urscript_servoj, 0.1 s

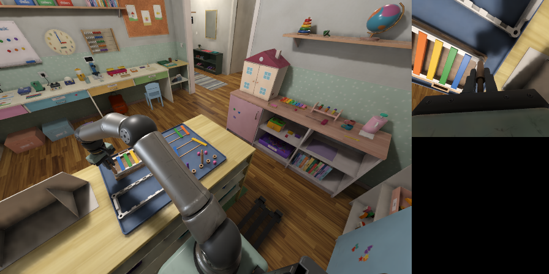R joints -2 52 25 68 -22 64 -3, 670 167 124, 0 0 -100, -50 87 0, 16. Torso joints 564. Base. Camera -6 94 733, 55 -50 -67, -67 -74 0
servoj([-0.0301, 0.9102, 0.4294, 1.1833, -0.3754, 1.1198, -0.0494])
rq_move(217)
set_torso([0.564])
set_base([0.000, 0.000, 0.0000])

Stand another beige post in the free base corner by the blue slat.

servoj([-0.0318, 0.9209, 0.4254, 1.1875, -0.3782, 1.1064, -0.0473])
rq_move(254)
